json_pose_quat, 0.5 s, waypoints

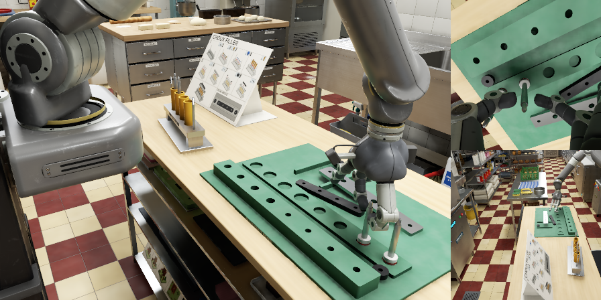R 551 -245 921, 0 1 -100, 47 88 1, 28, tips 0 -27 157, 30 124 157, 0 24 160, -30 122 159. Base. Camera -19 -650 1375, 46 78 -44, 86 -51 0
{"arm": {"position": [0.551, -0.245, 0.921], "rotation": [0.000, 0.241, 0.971, 0.003], "gripper": 0.028, "thumb": [0.000, -0.027, 0.157], "index": [0.030, 0.124, 0.157], "middle": [0.000, 0.024, 0.160], "ring": [-0.030, 0.122, 0.159]}, "base": [0.000, 0.000, 0.000]}

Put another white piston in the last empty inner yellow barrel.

{"arm": {"position": [0.551, -0.245, 0.922], "gripper": 0.012, "thumb": [0.000, -0.020, 0.157], "middle": [0.000, 0.015, 0.160], "ring": [-0.030, 0.125, 0.157]}}
